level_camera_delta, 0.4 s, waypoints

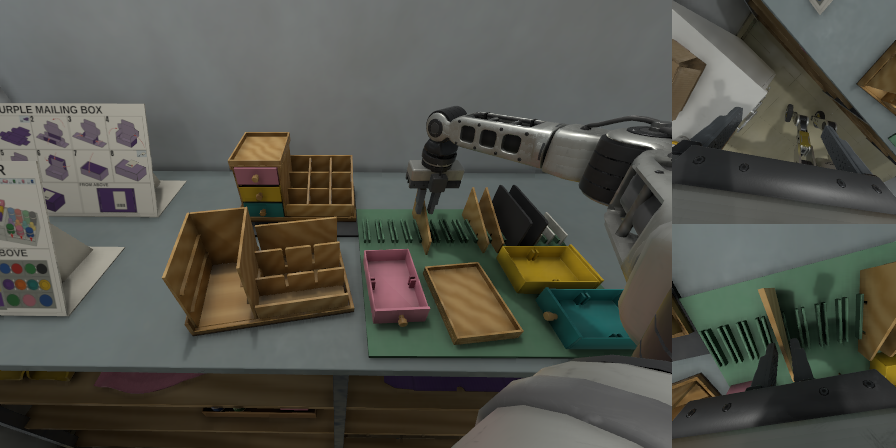R 219 417 536, 1 100 0, 100 -1 0, 19. L -473 184 62, 0 100 0, 87 0 49, 110. Base. Head -30 41. Camera 1342, 0 66 75, 100 0 0

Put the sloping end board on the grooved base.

R500512500500500501500 L500500500 B500500500
